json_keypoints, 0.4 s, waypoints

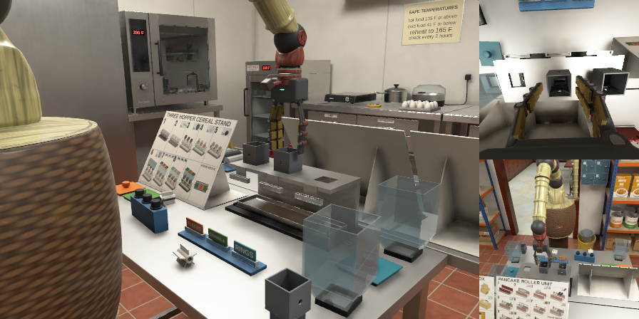R 704 -164 222, -1 0 -100, 26 97 0, 75. Base. Camera -208 -598 435, 81 53 -24, 54 -84 -2
{"arm": {"points": [705.0, -164.8, 342.2, 691.8, -210.3, 222.2, 716.1, -118.3, 222.3]}, "base": [0.0, 0.0, 0.000]}

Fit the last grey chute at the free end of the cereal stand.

{"arm": {"points": [650.0, -190.9, 363.4, 637.4, -239.2, 243.3, 660.6, -141.8, 243.4]}, "base": [0.0, -0.1, 0.000]}
